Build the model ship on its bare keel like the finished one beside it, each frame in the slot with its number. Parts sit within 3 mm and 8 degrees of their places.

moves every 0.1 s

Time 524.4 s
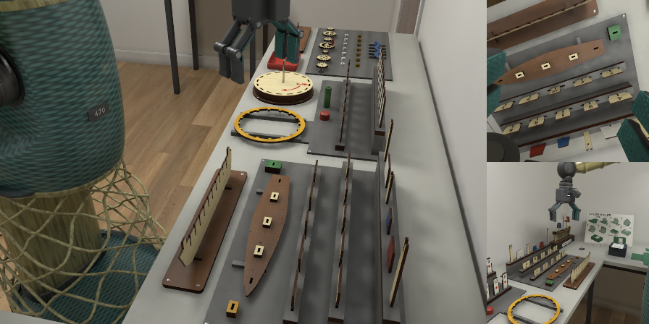C534 R504576428500600501577500564112e397483385

R500507464499506500500
R500505474499504500500
R501503481499503499500
R501502485499503499500
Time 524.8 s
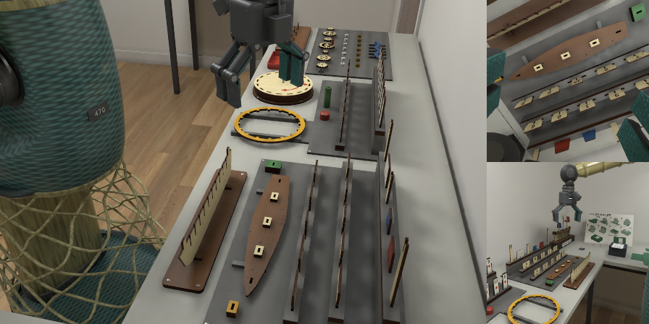C534 R504578415500600500581500558112e394485381

R500501491
hold
hold
R500500501
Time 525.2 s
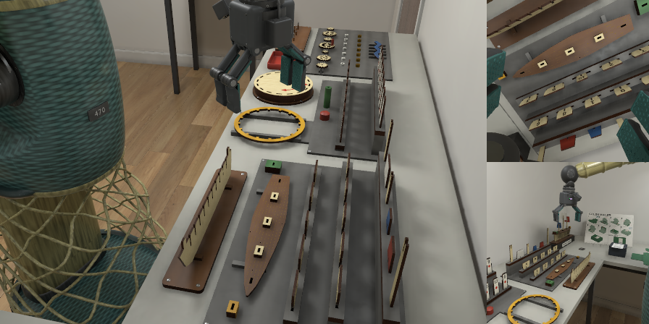C534 R504579412500600500582500557112e393485380

hold
R502501500500500500460
R507502499500501500460
R515509497500505500460e515505501
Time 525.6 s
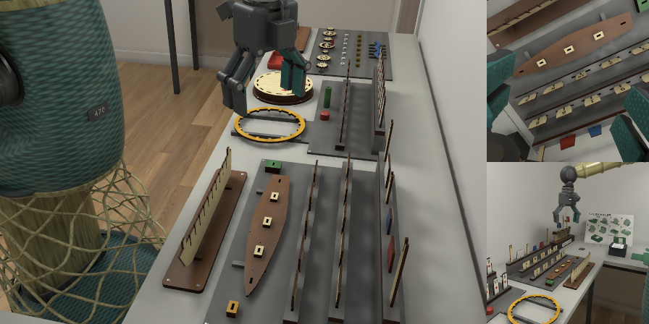C534 R506580412500600500583500556089e395485381

R524520495501513500460e526507505
R531531493501520500460e535507511
R535537492500524500462e540509515
R536541492500526500500e543512516
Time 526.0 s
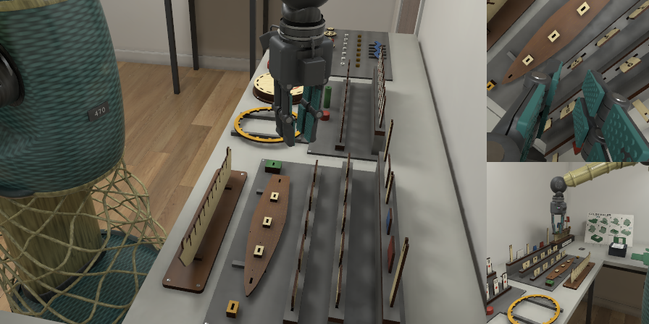C534 R520594409499600500596501528022e409489384

R536543491500527500500e543514516
R535544491500527500500e542516516
R533544492500527499500e540518516
R529543493500523499500e537520513
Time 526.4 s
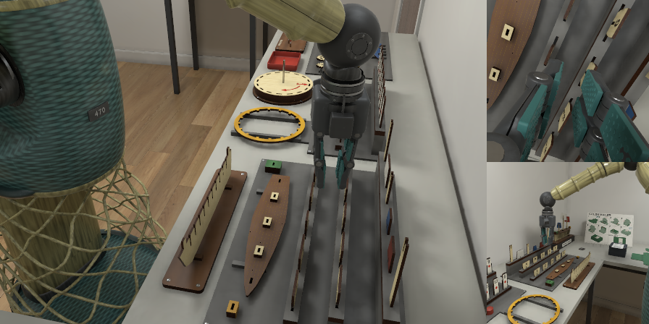C534 R533611405499600501600501492022e428496391

R524540494500515499500e532521508
R517535496500508499500e524518504
R508530498e516514501
R503522500e510510499
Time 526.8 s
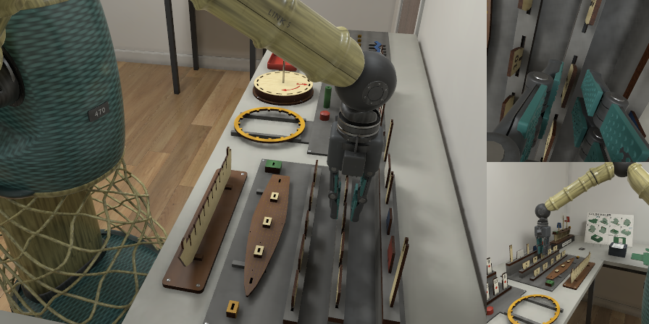C534 R541628404499600501597501477022e439505393

R501514500e506506499
R500507500e503502500
Re501501500
hold
hold
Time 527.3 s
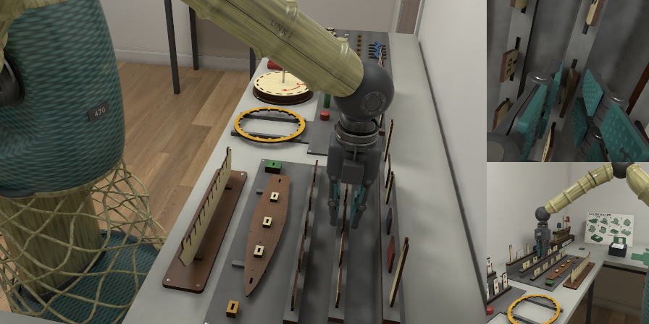C534 R541631404500600501597501478022e441506393

hold
R500500500500500500478
hold
hold
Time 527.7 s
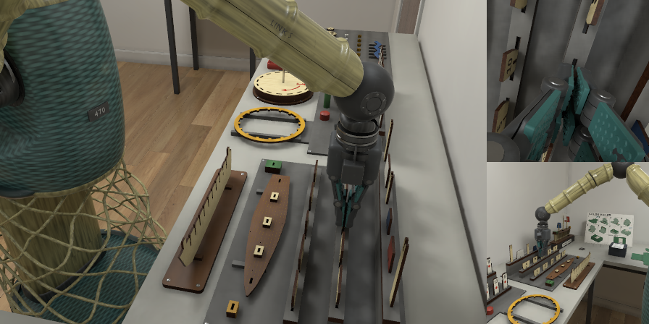C534 R541631403500600501597501478003e441506393

hold
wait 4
R500494500
R500487500
R500477500
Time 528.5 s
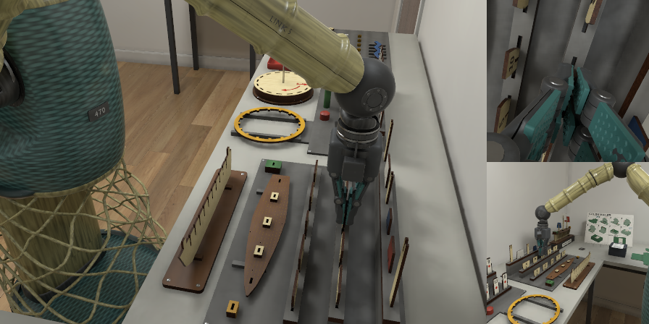C534 R541628403499600501597501477004e440505393

R499469501500499500500e488488501
R493463506500491500500e482486497
R485463512500482500500e477484494
R475468519500473500500e472484490
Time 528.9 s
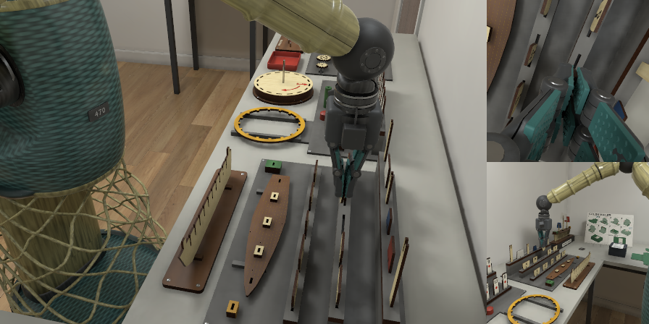C534 R538613406500600501600500491004e432499393

R467477526500467500500e470486486
R462486530500464501500e472490485
R460492532500464501500e474493484
R459499533500464501500e477497483
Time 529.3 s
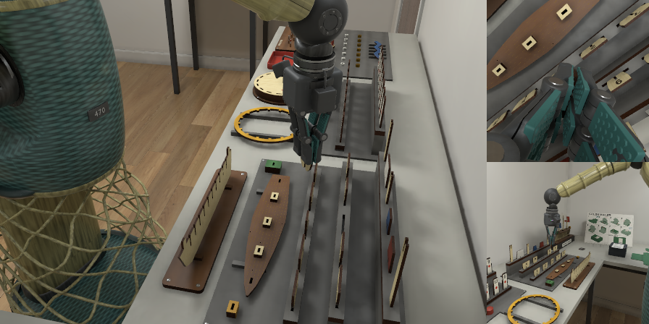C534 R522606418500600500591500542004e419494387

R459502533500463501500e480499483
R459505532501463501500e484502483
R460508532501464501500e487504483
R461511532501465500500e491506484
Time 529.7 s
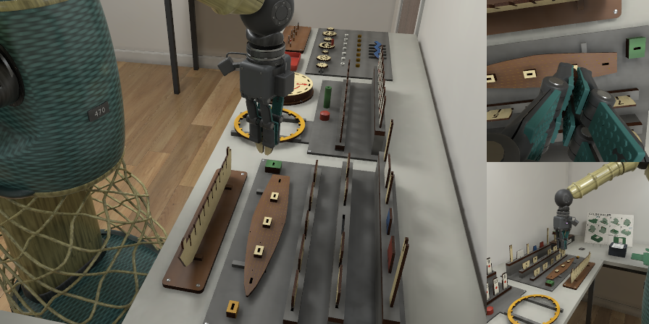C534 R506607430500600500560500580004e411493380

R462514530501468500500e495507488
R466516526500478501500e499504494
R473517522500489501500
R482517515
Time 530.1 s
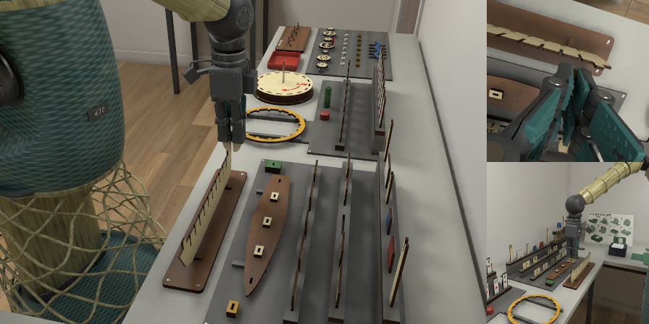C534 R490614444500600500523500597004e410494378

R490516509
R496513504
R499510501
hold
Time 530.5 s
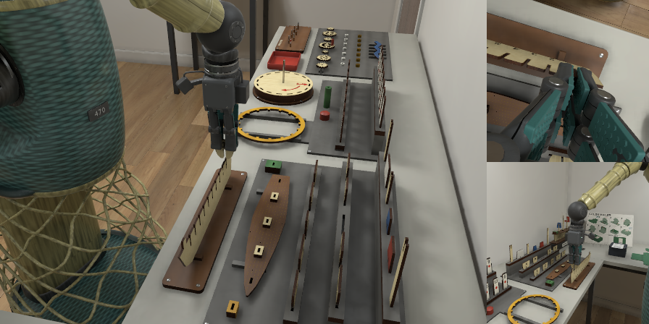C534 R487620446499600501523500597004e413494379

hold
hold
R500500500
hold
R500500501
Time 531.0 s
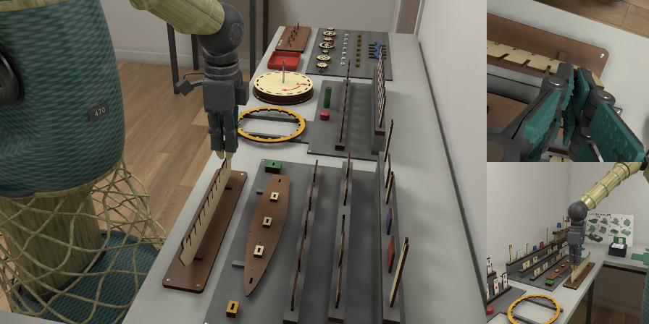C534 R487620446499600501523500597004e413494379

R501501501500500501500
R501507501
R500513501e508506498
R500514500
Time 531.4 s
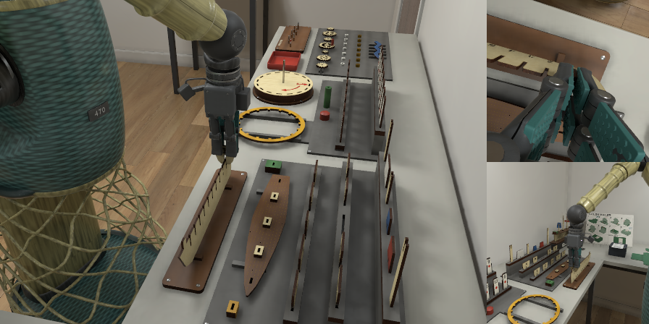C534 R487624446498600500523500597004e415496379

R500513500
R500513500
R500514500
R500513500
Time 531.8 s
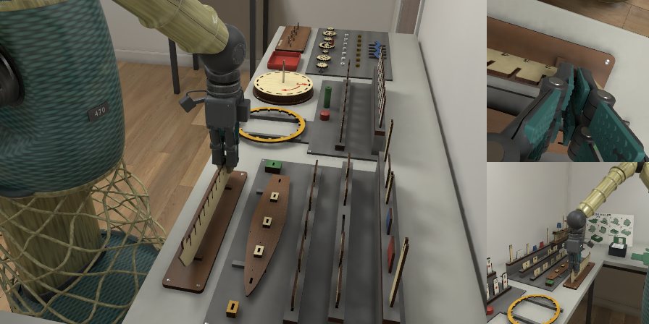C534 R487630446498600501523500597004e419497380

R500511500
R500506500
hold
hold
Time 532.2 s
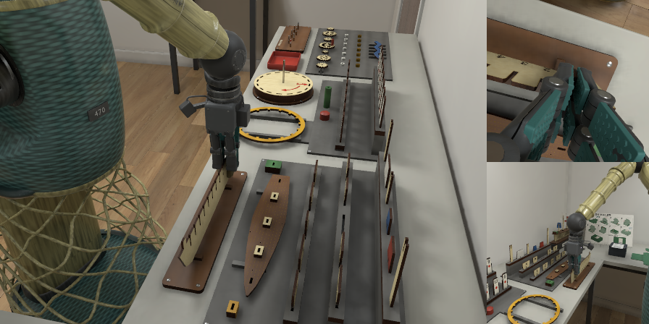C534 R487632446499600501523500597004e420498381

R500500500500500500510
R500500500500500500507
hold
R500498501
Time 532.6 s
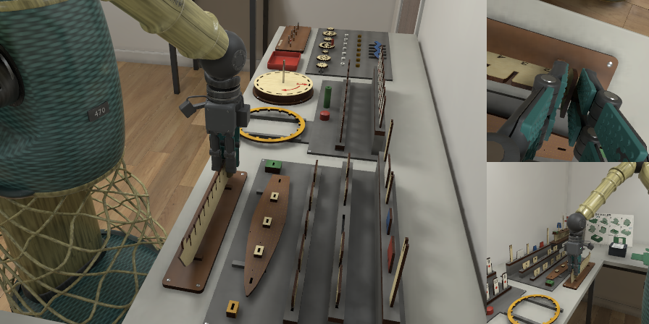C534 R487632446499600501523500597013e420498381

R500493501
R500485500e491498495
R501472499500503500500e484494494
R504463498500508500509e479488498
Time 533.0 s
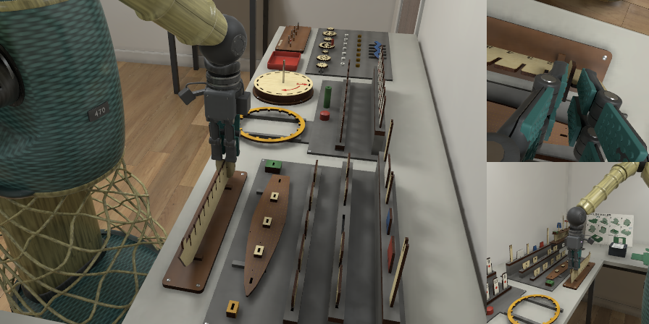C534 R487623446499600501526500596013e416496380

R512464495500519500500e483485508
R521472491500530500500e491484516
R530485487500536500500e502487521
R535495485499537500500e512492524
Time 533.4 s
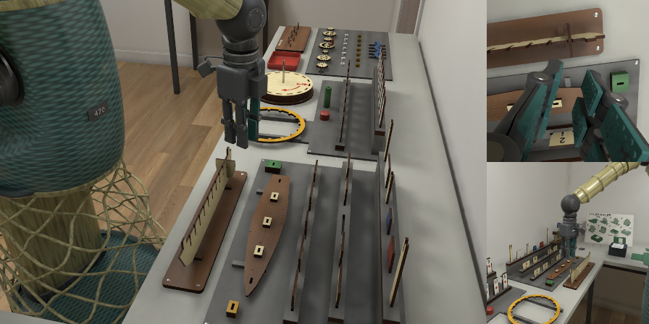C534 R498613441499600501566500575022e412490385

R536503484499537500500e518496525
R535508484500537500500e521497525
R534512485500537499500e523499526
R534515485499537499500e525502527
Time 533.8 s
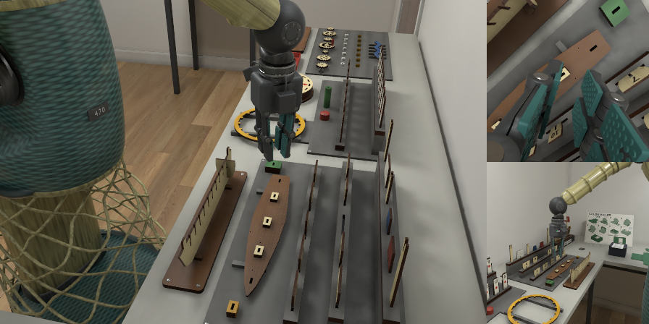C534 R513617434499600501596501527022e421489396

R533518486499536500500e527505526
R531521486499534500500e528508524
R529524487499527499500
R525527489500518499500
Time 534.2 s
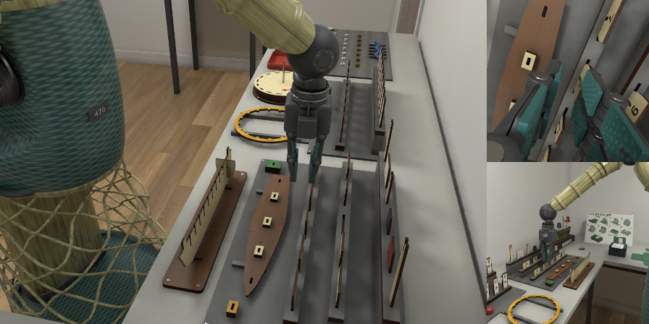C534 R526626428499600501598501482022e433493406

R516527492500509499500
R508525496
R502518499e510509500
R500511500e505505498
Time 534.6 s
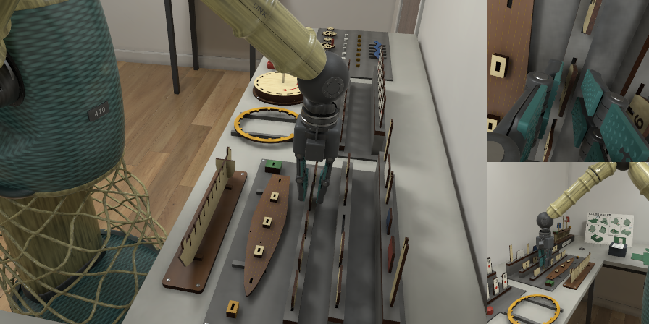C534 R530636427499600501597501477022e441499407

R500505500e502502499
hold
hold
hold
